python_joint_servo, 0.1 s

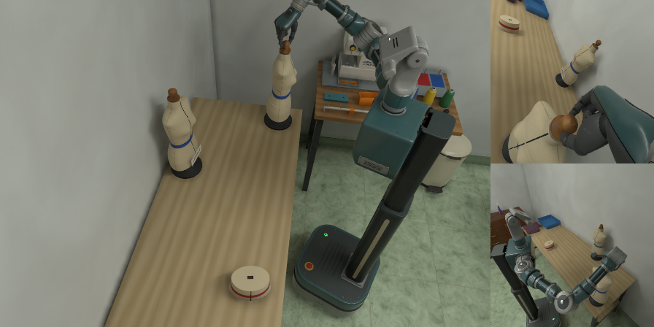R joints 93 55 -60 76 111 -94 -40, 561 -256 1247, 0 2 -100, 36 93 2, 16, tips 15 24 124, 15 66 125, 6 45 63, -10 43 55, -22 42 50. Torso joints 757. Base. Camera -1 988 2113, 33 -54 -78, -85 -52 0
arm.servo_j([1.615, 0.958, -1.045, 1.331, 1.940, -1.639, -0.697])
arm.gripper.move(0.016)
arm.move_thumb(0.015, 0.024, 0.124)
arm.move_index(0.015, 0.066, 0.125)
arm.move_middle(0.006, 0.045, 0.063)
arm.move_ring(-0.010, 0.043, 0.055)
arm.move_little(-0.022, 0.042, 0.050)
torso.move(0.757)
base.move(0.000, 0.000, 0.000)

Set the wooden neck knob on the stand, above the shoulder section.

arm.servo_j([1.605, 0.983, -1.048, 1.376, 1.917, -1.596, -0.627])
arm.gripper.move(0.001)
arm.move_thumb(0.016, 0.041, 0.120)
arm.move_index(0.018, 0.051, 0.120)
arm.move_ring(-0.011, 0.042, 0.056)
